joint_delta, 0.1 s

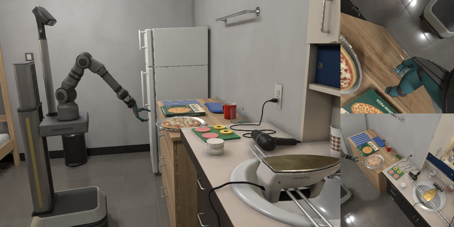R joints 32 29 24 117 -116 6 -76, 566 -94 31, 97 -10 -24, -24 1 -97, 45, tips 13 10 105, 18 68 105, 3 69 105. Torso joints 470. Base. Camera 264 -1919 493, 23 94 -24, 97 -25 -3

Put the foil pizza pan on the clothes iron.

R680540661524359559559500t500501500i500500500m500499500 B500500500
